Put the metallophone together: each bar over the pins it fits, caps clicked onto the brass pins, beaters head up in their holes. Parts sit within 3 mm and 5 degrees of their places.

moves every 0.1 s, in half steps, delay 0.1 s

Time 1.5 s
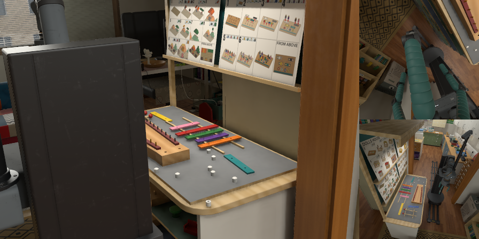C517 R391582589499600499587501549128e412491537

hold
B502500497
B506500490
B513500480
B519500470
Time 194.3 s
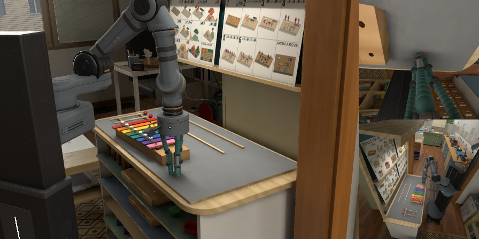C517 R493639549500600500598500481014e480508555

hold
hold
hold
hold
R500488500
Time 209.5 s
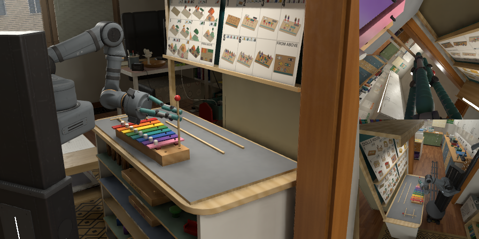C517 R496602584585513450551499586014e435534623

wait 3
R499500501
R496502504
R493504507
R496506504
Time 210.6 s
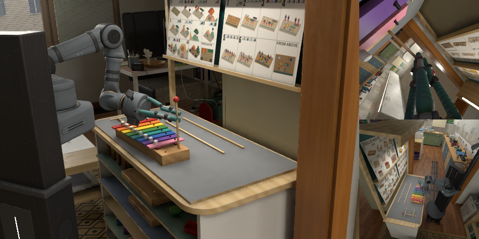C517 R494604585585512450551499586014e435536625

R501510499
R500500500
hold
hold
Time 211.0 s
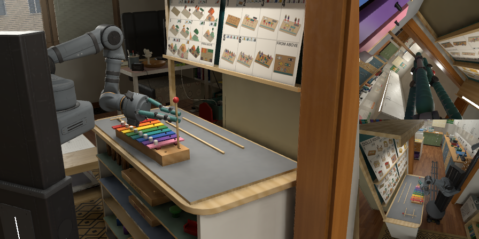C517 R494604585586512450551499586014e435536625

R500500500
hold
hold
R500492500
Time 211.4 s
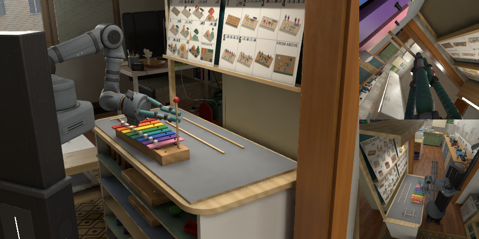C517 R494604585585513450551499586014e435536625

R500486500499502499500
R503488497497502494500
R507496496498500491500
R510500493497500494500
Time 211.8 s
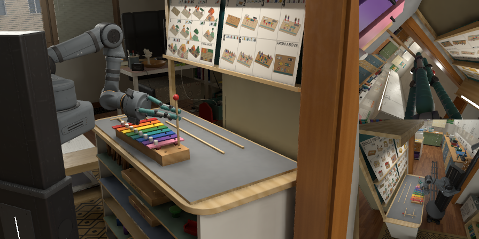C517 R495602584585509449552499586014e435536625

R510500493499500496500
hold
hold
hold
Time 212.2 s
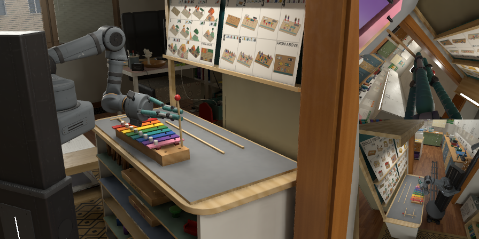C517 R496602584586507449552498586014e436538624

hold
R500502500
hold
R500500500
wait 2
R501502501
R503502503
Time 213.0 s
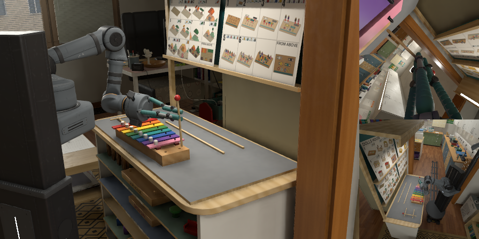C517 R496602583586507449552498586014e436538624

R503506503
R501508501
R500508500
R500510500
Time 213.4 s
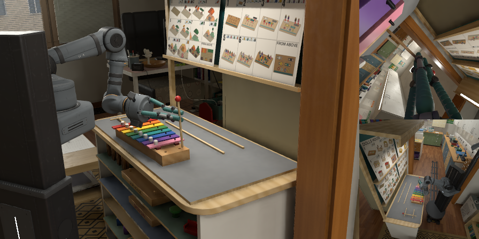C517 R497603584585507449552498586014e437540624

R500510500
R499510501
R501500501
hold
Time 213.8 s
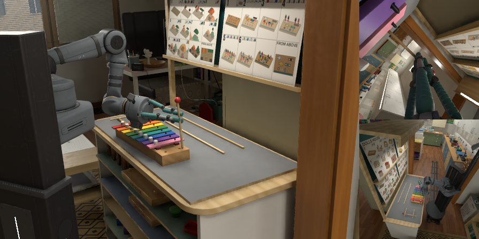C517 R496604584585506448552498586014e437541625

hold
hold
hold
hold
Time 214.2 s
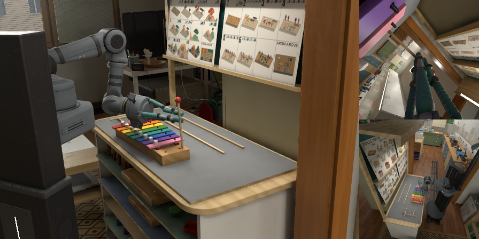C517 R497604584586507449552498586014e437540624

hold
R500496500
R499494501
hold
R499502501
R499506501
